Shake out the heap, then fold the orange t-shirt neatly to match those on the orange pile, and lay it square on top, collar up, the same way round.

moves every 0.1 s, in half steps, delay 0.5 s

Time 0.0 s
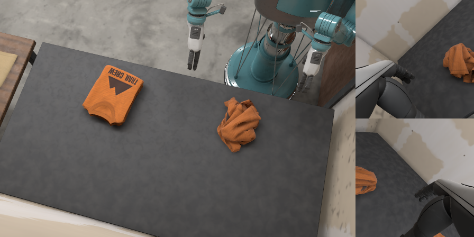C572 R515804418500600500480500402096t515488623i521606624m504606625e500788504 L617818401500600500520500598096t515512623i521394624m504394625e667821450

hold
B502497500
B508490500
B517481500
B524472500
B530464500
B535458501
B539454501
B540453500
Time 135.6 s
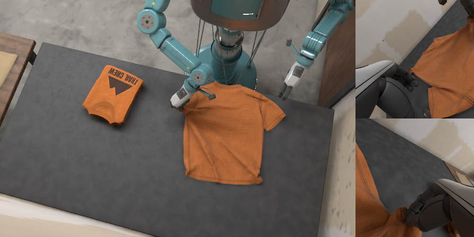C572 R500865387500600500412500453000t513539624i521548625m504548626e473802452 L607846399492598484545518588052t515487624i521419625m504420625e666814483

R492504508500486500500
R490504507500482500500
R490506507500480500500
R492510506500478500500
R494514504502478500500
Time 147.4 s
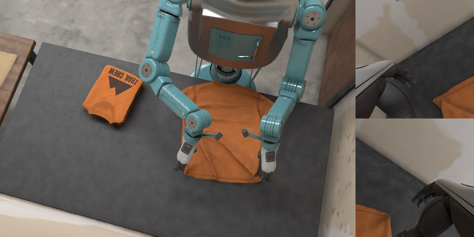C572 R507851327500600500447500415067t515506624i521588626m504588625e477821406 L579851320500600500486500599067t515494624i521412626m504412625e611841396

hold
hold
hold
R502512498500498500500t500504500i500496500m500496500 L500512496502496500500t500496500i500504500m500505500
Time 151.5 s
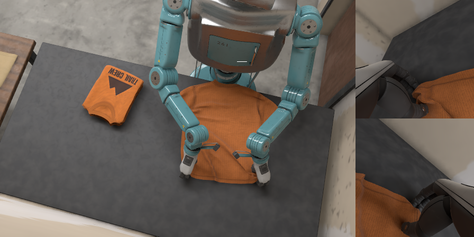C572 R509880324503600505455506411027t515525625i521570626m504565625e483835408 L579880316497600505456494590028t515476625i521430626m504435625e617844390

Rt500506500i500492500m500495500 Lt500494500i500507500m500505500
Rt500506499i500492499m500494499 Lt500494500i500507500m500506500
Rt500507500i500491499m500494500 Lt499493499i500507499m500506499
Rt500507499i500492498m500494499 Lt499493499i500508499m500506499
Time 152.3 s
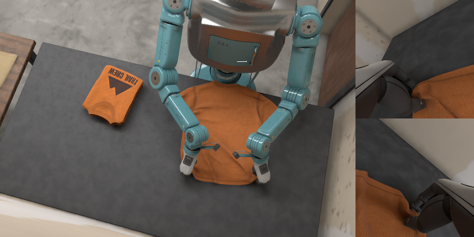C572 R509880324503600505455506411004t516535625i521555626m504553626e483835408 L579880316497600506456493590006t516466625i521444626m504447626e617844390

Rt502523493i498487495 Lt502478493i498513495m501506497
hold
Li498513495
Lm500507496
hold
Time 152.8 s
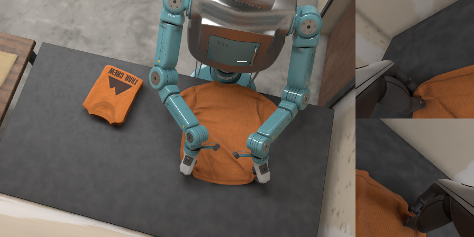C572 R509880324503600506455506411001t515534626i521551626m503550626e484835408 L579880316497600506456493590001t515466626i521448626m504451626e617844390

Li499513495
hold
Rt502522492
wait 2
R498500502 L502498502500502498500
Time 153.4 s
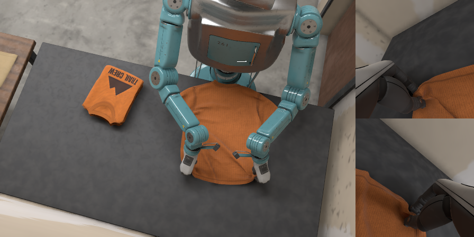C572 R509880324503600506455506411001t515535626i519551626m504551626e484835408 L579880316497600506456493590000t515465626i521449626m504451626e617844390

R498494506 L502492504500504498500
R498484508 L504484506500508500500
R497474510 L503474510500510500500t502478492
R497464514 L503466512500512500500
R497458518502500500500 L501458512500514500500
R495454518 L503454514502514500500
R493452516 L503450514502514500500
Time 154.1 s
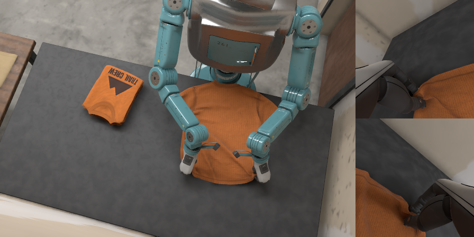C572 R509879325503600506455507411001t515535626i519551626m504551626e483836408 L579879317497600506458493590000t515465626i521450626m504451626e617844390

R493450518 L501448514500516500500
R493448518 L501448512500516498500
R493450514e480480493 L501452512500512500500
R493458512e475474490 L499460510500510500500
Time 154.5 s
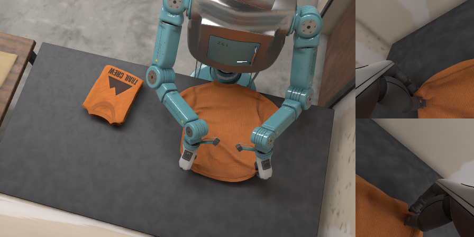C572 R508871328503600506455507411001t515535626i519551626m504551626e480835409 L580871319498600506467493594000t515465626i521450626m504451626e621844390

R493470510e480480493 L500468506500508500500
R496478508 L500478504502506500500
L502488502
R500496500
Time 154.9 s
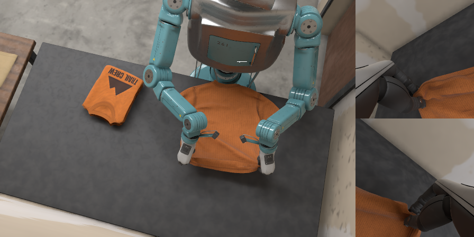C572 R507860332503600506455507411001t515535626i519551626m504551626e477834409 L581860322499600507477493597000t515465626i521450626m504451626e623842389

L500500500
hold
hold
hold
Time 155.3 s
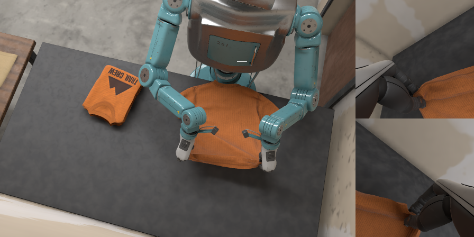C572 R506854334503600506455507411001t515535626i519551626m504551626e473830407 L580854324499600507483493598000t515465626i521450626m504451626e624840387

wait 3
R500486506496496504500 L500486506494506500500
R501470514490492505500 L501472514486510499500
R502454526482488507500 L502456528480516499500
R504446536477484511500 L502446538476520497500
R503444544477484511500 L501444542474522498500e540500508
R503448548479486509500 L503448546478520499500e539498510
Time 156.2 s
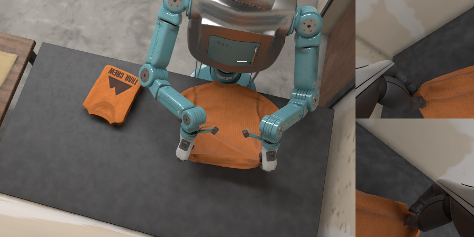C572 R506854334503600506455507411001t515535626i519551626m504551626e474830407 L581854324499600507482493598000t515465626i521450626m504451626e624840387

R505452552482486507500 L505452554482518499500e531500512
R505454556484486505500 L505454558484516501500
R503464550488488503500 L505464550488514501500
R504476538494492502500 L506476536492510500500
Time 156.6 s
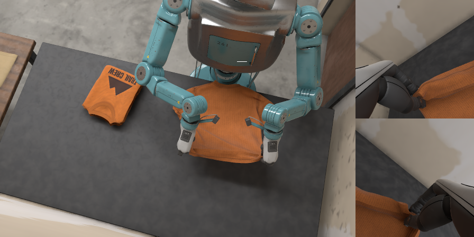C572 R506845338497600494462493408001t515536626i519551626m504551626e469830410 L581845328500600493493507600000t516465626i521450626m504451626e629841389

R503490520498496502500 L503488518
hold
L498500500500500500500
hold
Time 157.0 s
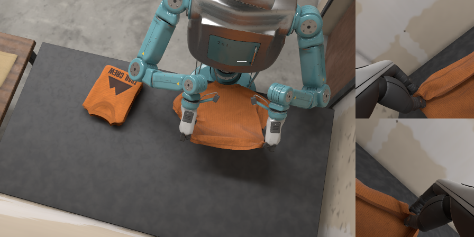C572 R507834349494597479473478406000t515536626i519551626m504551626e462830414 L581834339498598478507522597000t516465626i521450626m504451626e636841391

hold
hold
R500498500
hold
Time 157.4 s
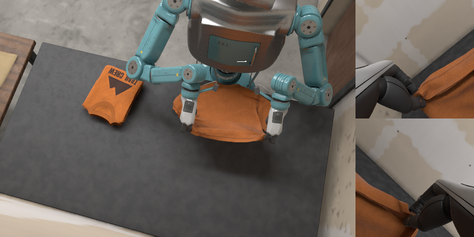C572 R507831354493597475477474406000t515536626i519551626m504551626e461831415 L582831344497597474511526596000t516465626i521450626m504451626e638841392

hold
hold
hold
hold
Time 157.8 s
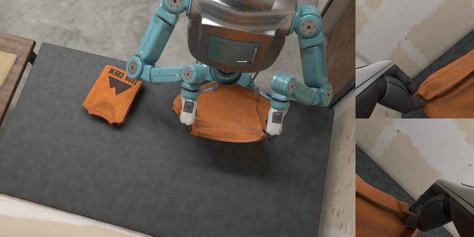C572 R507831354493597475477474406000t515536626i519551626m504551626e461830415 L582831344497597474512526596000t516465626i521450626m504451626e638841392

R499506490502502498500 L499508490502498500500
R495516478504504498500 L497516478506496500500
R492526467508506496500 L494526466510494501500
R492534459510508497500 L493532457512492499500
R491538457512508497500 L491536455512490499500
R490540459512508497500e509498490 L491540455512490499500
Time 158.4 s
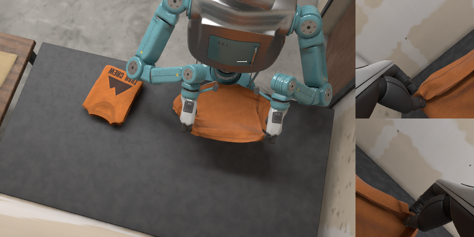C572 R507831354493597475477475406000t515536626i519551626m504551626e461830415 L582831344497597474511526596000t516465626i521450626m504451626e637841392

R490542461510508495500 L492542459512490501500
R492544463510508495500 L492544461512492501500
R492548463512508495500 L492548461512492501500
R490552465512506495500 L492552463512494501500
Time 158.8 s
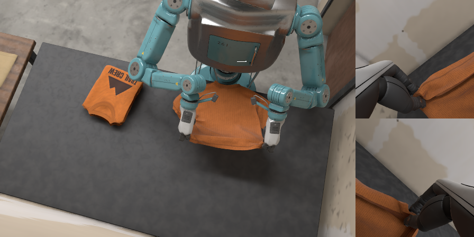C572 R506838345495599484471483406000t515536626i519551626m504551626e464831413 L580838335499599483505517598000t516465626i521450626m504451626e634841390

R490554467510506495500 L492554465512494501500
R490554469510506497500 L492554467512494501500
R492554471510506497500 L492554471512494501500
R491554475510504495500 L494554474512496501500
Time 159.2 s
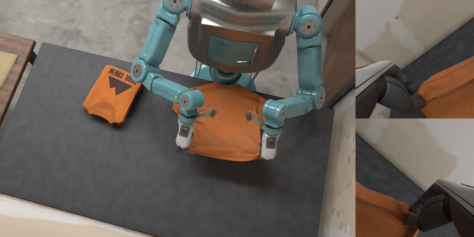C572 R504846339497600492465491407001t515536626i519551626m504551626e465831412 L579846328500600491500509600000t516465626i521450626m504451626e630841389

R493554480510502495500 L493554478510498501500
R495552482508502496500 L495552482508498500500
R497546486506500498500 L497548486508500500500
R497540490506500498500 L499540488506500500500
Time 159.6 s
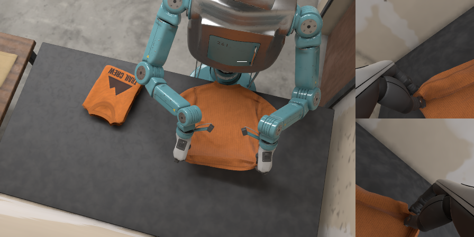C572 R502860331501600502461502408001t515536626i519551626m504551626e470832410 L577860320500600502494497600000t515465626i521450626m504451626e625842388

R496534492504500496500 L499532490504500500500
R498528494504500498500 L498528494504500500500
R498520496502500498500 L498520496504500500500
R500514496 L500514498
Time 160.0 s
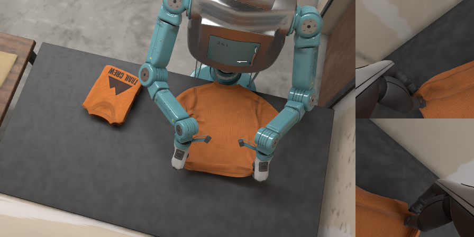C572 R501870328504600508460509409001t515535626i519551626m504551626e473833409 L576870317499600509493491599000t515465626i521450626m504451626e622842388

L500508498
R500502500
R500500500502500500500
hold
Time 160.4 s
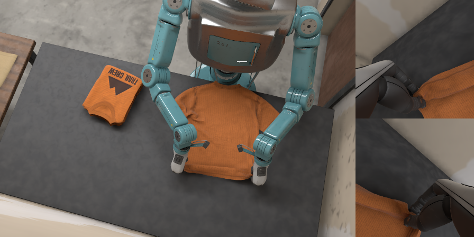C572 R501876326505599512460513409001t515536626i519551626m504551626e476833409 L575877315499599513493487599000t515465626i521450626m504451626e620842388

R500498500500500500500
hold
hold
R498502498504500498500t502521493i500487495 L500500498506500500500t501479493i499512495m501506497
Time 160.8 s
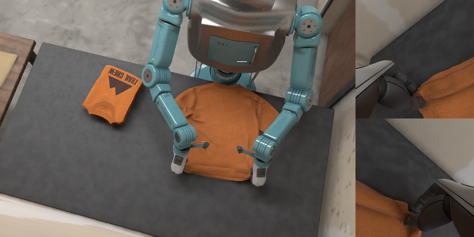C572 R501878326506599512460513409001t515536626i519551626m504551626e476834409 L575878315499599514493486599000t515465626i521450626m504451626e620842388

R496502496510500497500t501512495i501496498m500501498 L500500496510500501500t501488496i500503499m500498499
R496500494512500497500t500494499i502513501m499516500 L500500494512500501500t500505499i500486501m500486500
R498498494510500495500t500482499i502524500m500522500 L500498492512500501500t499517499i500473501m500477500
R496498494510500495500t499478499i501523499m500518499 L500498494514500501500t499521499i499475500m500479500
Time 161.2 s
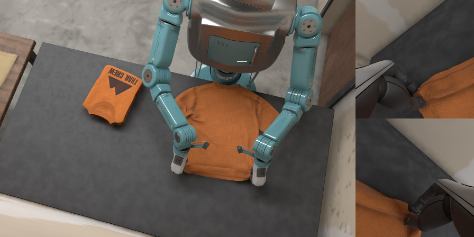C572 R501878326506599512460514409001t515536626i519551626m504551626e476833409 L575878315499599513493487599000t515465626i521450626m504451626e620842388

R496498494510500497500i500517498m500515499 L500498494512500501500i499482498m500484499
R496498494508500498500t500493500i500507499m500508500 L500500492508500500500t500507499m500491499
R496498494 L503498490i500498499
R494494492m500501500 L503494490m500498500
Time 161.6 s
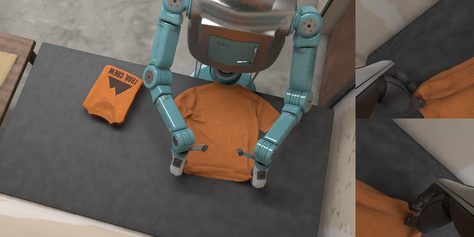C572 R500878325508598519460521411008t516535624i521557626m504559626e478831406 L576878314499598520493479598007t516466625i522445627m504443626e618840386

R494492492 L503492490
R494490492 L502490492
R494488494 L502488494
R494482498494494502500 L504482496496502502500e514496497
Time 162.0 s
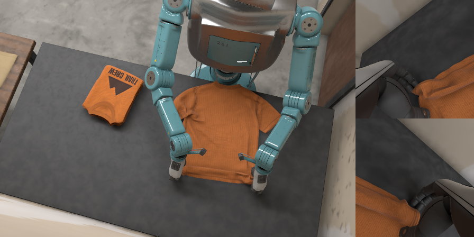C572 R499877324511596525461528412047t515515624i521578625m504577625e480828403 L576878313498596528493472596047t515484624i521422625m504423625e615837383

R496474504490490503500e471504512 L506476500490506501500
R496464508486488505500 L506464504484508499500
R495454510486484505500 L504456508482508499500
R495458512486480505500 L505454510484510499500
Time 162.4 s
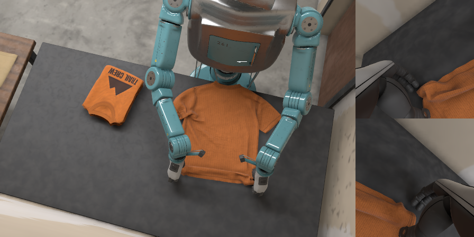C572 R498876323511596525461527412047t515515625i521578625m504578625e480826402 L576876311498596528493472596048t515485624i521422625m504422625e615835381

R495462514486478503500 L505458510486514501500
R495466516488474501500 L507462516488516501500
R493468520488472501500 L507462522488518501500
R494472526488470501500 L508464529488518501500
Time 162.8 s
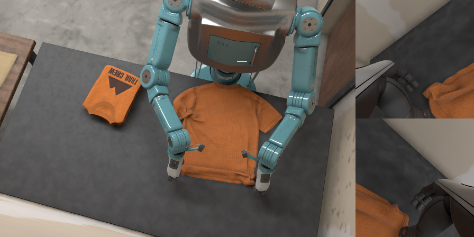C572 R497869323506598518467519408047t515515625i521578625m504578625e475826404 L577869311499598519497481598048t515485624i521422625m504422625e619835382

R494476528490470501500 L508468531490516501500
R495482524492476500500 L506474528492514500500
R497488518494484500500 L505482522494510500500
R497494510498492500500 L503490510
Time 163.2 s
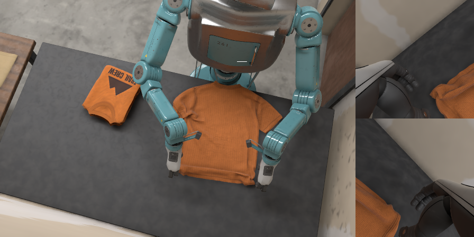C572 R496860326501600507486507401047t515515625i521578625m504578625e466828410 L579859314500600507510493599048t515485624i521422625m504422625e627837385

L502498504500502500500
L500500500
R500500500500500500500
Rt500503500i500497500m500497500 L498500502t500497500i500502500m500502500
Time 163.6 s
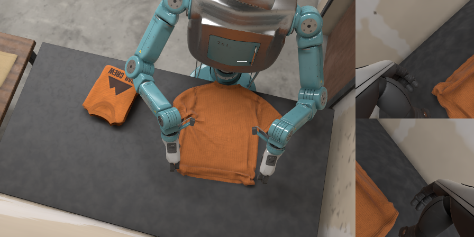C572 R495856331500600501503501400047t515515625i521578625m504578625e460829415 L580854319500600501519499598048t515485624i521422625m504422625e631839387

R500500500500496500500i500498500m500499500 L487498513500508500500i500501500m500501500
R500502502500490500500t500509499i500495500m500498500 L474496529500516500500t501492500i500504500m500502500
R500500502500486500500t500501500i500499500 L459494546500526500500t500500501i500500501m500500501
R502502504500482500500t500506499i500496500m500497500 L448492557500534500500t500495500i500504500m500503500
R502502502500480500500t500498500i500501500m500499500 L442492563502538502500t500501500i500501500m500502500
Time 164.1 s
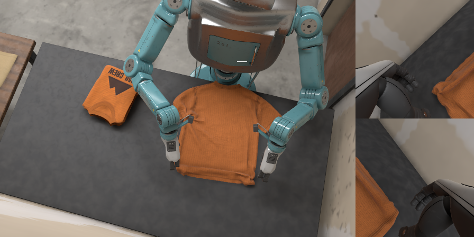C572 R494856332500600500505500400047t515515625i521578625m504578625e458829416 L580853320500600500521500598048t515485624i521422625m504422625e633839388

R502502502500480500500 L442494563502538502500i500501500
R502502504500480500500 L442496563500538500500t500502500
R502504504500478500500 L442498563500538500500
R502504502500478498500 L442498561500538500500
